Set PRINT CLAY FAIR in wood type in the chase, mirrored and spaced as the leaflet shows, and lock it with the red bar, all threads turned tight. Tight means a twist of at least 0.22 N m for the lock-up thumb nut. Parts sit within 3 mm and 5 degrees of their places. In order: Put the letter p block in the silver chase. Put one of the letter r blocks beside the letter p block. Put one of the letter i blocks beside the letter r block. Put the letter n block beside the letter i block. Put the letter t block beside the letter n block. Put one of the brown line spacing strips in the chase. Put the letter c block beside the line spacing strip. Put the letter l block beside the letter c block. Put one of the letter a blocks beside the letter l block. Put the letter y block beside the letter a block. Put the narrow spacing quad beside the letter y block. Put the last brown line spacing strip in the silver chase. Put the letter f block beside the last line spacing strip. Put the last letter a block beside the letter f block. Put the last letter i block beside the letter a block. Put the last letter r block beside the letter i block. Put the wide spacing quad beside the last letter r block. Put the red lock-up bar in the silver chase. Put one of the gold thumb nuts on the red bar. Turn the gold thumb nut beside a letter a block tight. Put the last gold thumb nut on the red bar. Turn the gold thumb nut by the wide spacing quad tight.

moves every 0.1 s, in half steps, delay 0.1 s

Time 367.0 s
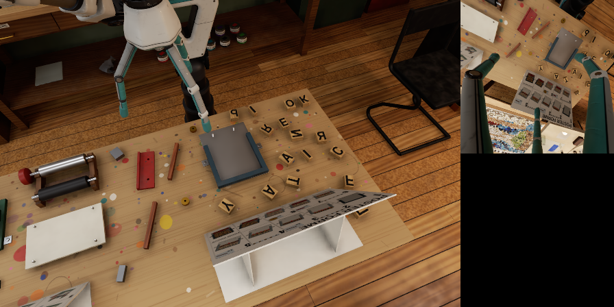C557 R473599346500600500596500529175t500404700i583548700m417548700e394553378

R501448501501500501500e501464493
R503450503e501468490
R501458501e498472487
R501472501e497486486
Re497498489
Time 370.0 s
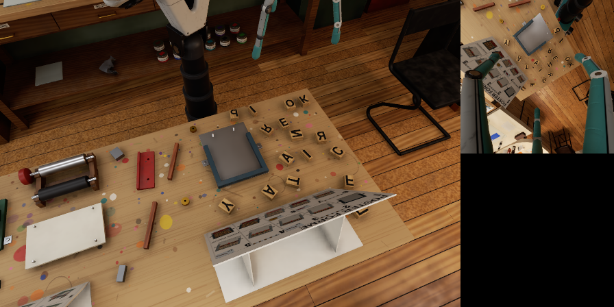C557 R531590382500600500571500570175t500404700i583548700m417548700e448546372

hold
R499506507500488500500t500503500i497499500m503499500e494498500
R497514509499472501500t500509500i492496500m508496500e493494502
R496534513499444504500t500512500i490494500m510494500e496504496
R495550520500416506500t500511500i491494500m509494500
R495566526503392508500t500511500i491494500m509494500
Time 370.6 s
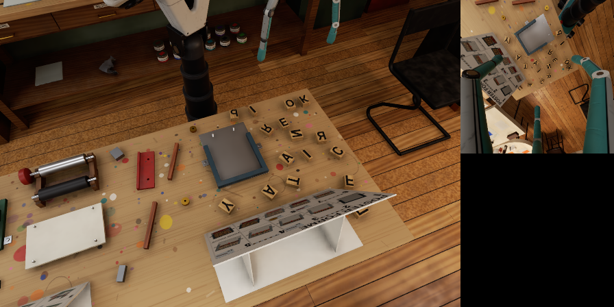C557 R531593383499600500557501582156t500415700i573542700m427542700e448546372

R494576530505378510500t500511500i491495500m509495500
R494580533505372510500t500511500i490495500m510495500
R494582538506368511500t500511500i490495500m510495500
R493582543509368511500t500511500i490494500m510494500e518550481
R493584545510368512500t500511500i491494500m509494500e517536488
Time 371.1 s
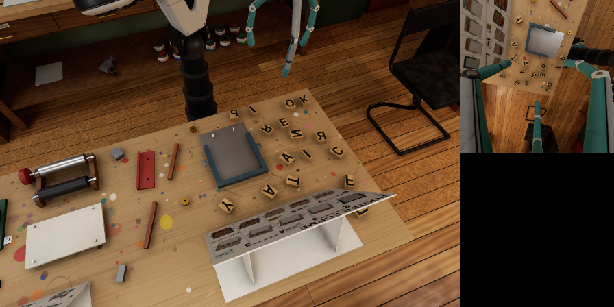C557 R529609389492600499474499597120t500434700i558534700m442534700e452556368

R490584548513368512500t500511500i490494500m510494500e515526493
R486584550514368511500t500511500i490494500m510494500e517532491
R484584551516368512500t500511500i490494500m510494500e519544488
R482584551519368512500t500512500i490494500m510494500e521554487
R480584553520368514500t500512500i490494500m510494500
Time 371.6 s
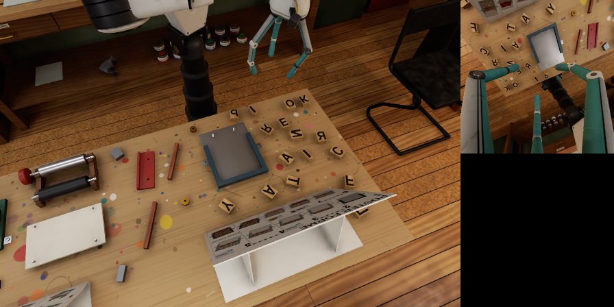C557 R527627398485599497408487536083t500453700i542524700m458524700e456563366

R476584554523370514500t500501500i498499500m502499500
R473584554524370515500t500510498i487493498m513493498
R469582553527370515500t500503500i498499500m502499500
R466582550527370515500t500505499i494496499m506496499e518558492
R465580549530370515500t500499501i502501501m498501501
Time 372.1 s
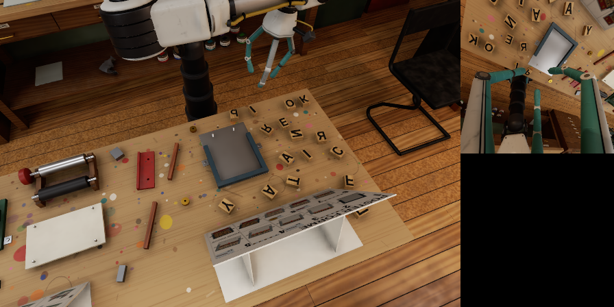C557 R521644408478597496418479447058t500464699i531518699m469518699e462576364

R462580546532372516500
R462580543533372517500
R460578539534372516500
R460578536537372516500
R459576535539374517500e508558500
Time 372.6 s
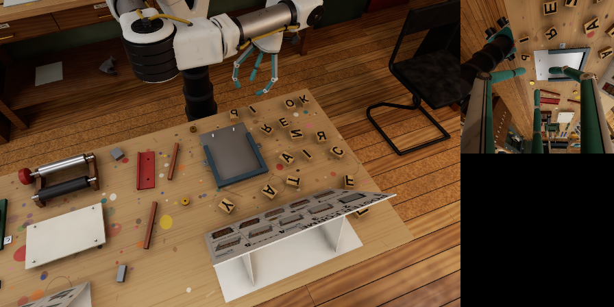C557 R512662417470595495504496400059t500464700i531518700m469518700e466589364

R460576534540374519500e511532503
R463576528541374517500e510526504
R464578526544376517500e506534503
R465578522546376519500
R469580521547378520500
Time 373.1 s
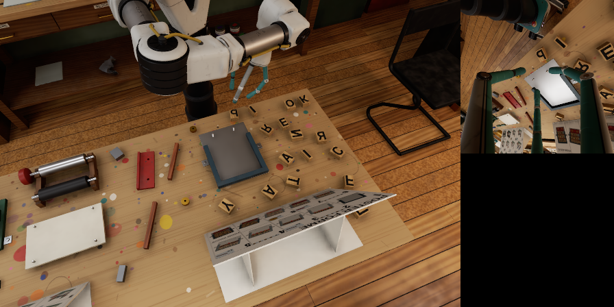C557 R504678422464593493578526443059t500464700i531518700m469518700e469596365

R474582519546386519500
R479578516543398516500
R485564513533422512500
R489548509523446508500
R494528506511470505500
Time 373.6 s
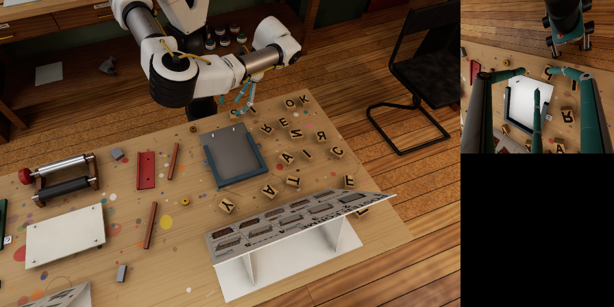C557 R500692425459591493591542507059t500464700i531518700m469518700e471607367

hold
hold
hold
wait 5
R500496506
hold
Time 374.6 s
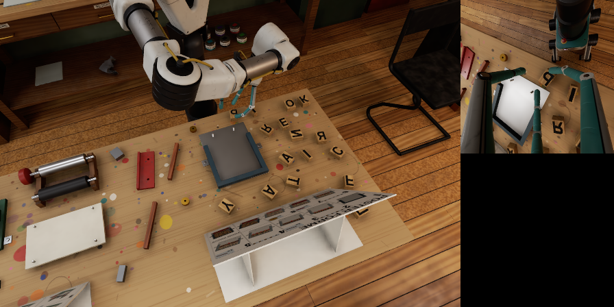C557 R499695425458590492589543517059t500464700i531518700m469518700e471608367

hold
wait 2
R499506504501504499500
R496514504501506499500
R496530504500508497500
R494542503
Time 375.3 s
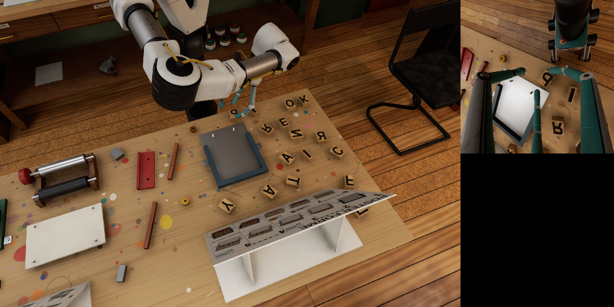C557 R499696425458591493589542515059t500464700i531518700m469518700e470610367

R497542503500504500500
R499532504500502500500t500503500i497499500m503499500
R500518503t500507498i491495498m509495498
R502508504t500502500i498499500m502499500
R503502503t500504499i496497499m504497499
